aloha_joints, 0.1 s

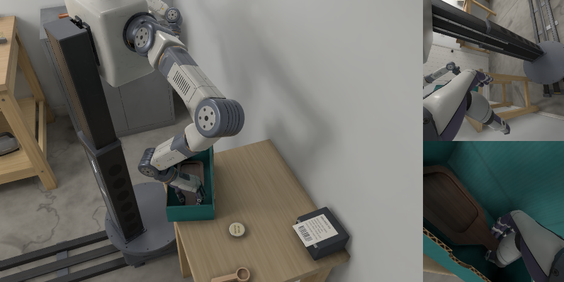R joints -35 82 -82 120 129 86 -31, 2 -459 20, -6 -22 -97, 87 -49 5, 34, tips 13 16 124, 21 66 125, 5 65 126, -13 60 121, -28 59 109. L joints 76 51 -106 113 -62 59 50, 347 108 140, 14 -45 -88, 97 25 3, 96, tips 15 12 123, 21 -106 124, 4 -106 125, -13 -107 122, -28 -104 102. Torso joints 859. Base. Camera -386 -1039 989, 45 55 -70, 77 -64 0
[1.335, 0.884, -1.851, 1.978, -1.082, 1.025, 0.876, 1.00, 0.015, 0.012, 0.123, 0.021, -0.106, 0.124, 0.004, -0.106, 0.125, -0.013, -0.107, 0.122, -0.028, -0.104, 0.102, -0.617, 1.435, -1.429, 2.101, 2.259, 1.504, -0.535, 0.35, 0.013, 0.016, 0.124, 0.021, 0.066, 0.125, 0.005, 0.065, 0.126, -0.013, 0.060, 0.121, -0.028, 0.059, 0.109, 0.859, 0.000, 0.000, 0.000]

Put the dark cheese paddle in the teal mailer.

[1.335, 0.884, -1.851, 1.978, -1.082, 1.025, 0.876, 1.00, 0.015, 0.012, 0.123, 0.021, -0.106, 0.124, 0.004, -0.106, 0.125, -0.013, -0.107, 0.122, -0.028, -0.104, 0.102, -0.617, 1.437, -1.430, 2.101, 2.258, 1.502, -0.531, 0.41, 0.013, 0.013, 0.123, 0.020, 0.070, 0.125, 0.005, 0.069, 0.126, -0.013, 0.065, 0.121, -0.028, 0.064, 0.109, 0.859, 0.000, 0.000, 0.000]
